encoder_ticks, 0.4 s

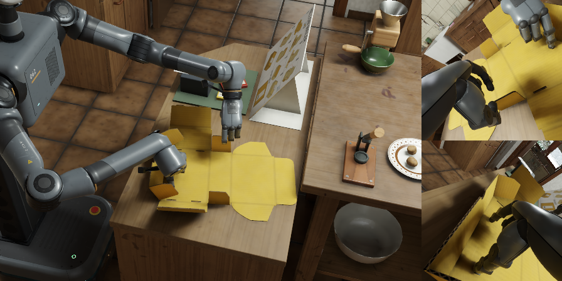R joints 52 51 -56 97 100 -62 -57, 554 -80 818, 8 3 -100, -17 99 2, 59, tips 17 -5 123, 28 97 126, 6 44 73, -13 40 66. L joints 57 26 -29 64 74 -77 -45, 692 84 873, 1 -2 -100, -28 96 -2, 11, tips 17 -27 107, 25 -64 108, 6 -44 74, -13 -40 66. Torso joints 595. Base. Camera 861 -1195 2179, -12 69 -72, 98 21 4
2645,2633,1410,3148,3183,1340,1396,59,17,-5,123,28,97,126,6,44,73,-13,40,66,2692,2339,1719,2772,2888,1167,1534,11,17,-27,107,25,-64,108,6,-44,74,-13,-40,66,595,0,0,2048

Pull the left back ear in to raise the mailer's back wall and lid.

2646,2624,1393,3142,3162,1344,1403,60,17,-5,123,28,98,126,6,44,73,-13,40,65,2686,2333,1715,2760,2885,1178,1523,7,17,-31,108,25,-61,109,6,-44,74,-13,-40,67,595,0,0,2048
